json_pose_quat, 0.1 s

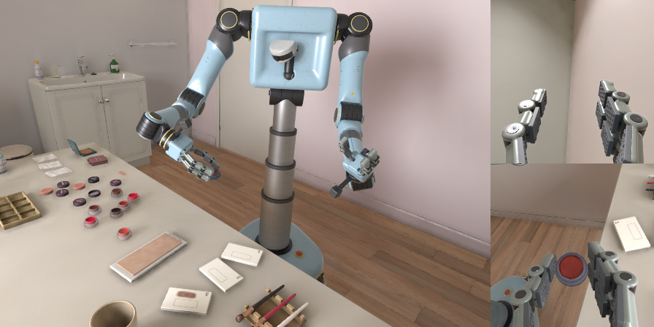R 539 -226 168, 20 85 -48, 93 -32 -17, 35. L 672 136 310, 69 -32 65, 62 72 -30, 55. Camera 1395 -77 579, -91 -6 -41, -8 100 3
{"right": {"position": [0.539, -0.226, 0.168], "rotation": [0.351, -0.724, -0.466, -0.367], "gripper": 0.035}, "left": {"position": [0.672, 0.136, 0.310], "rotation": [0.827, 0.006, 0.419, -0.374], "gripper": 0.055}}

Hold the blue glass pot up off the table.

{"right": {"position": [0.547, -0.188, 0.206], "rotation": [0.384, -0.725, -0.426, -0.381], "gripper": 0.026}, "left": {"position": [0.651, 0.117, 0.310], "rotation": [0.848, 0.064, 0.379, -0.365]}}
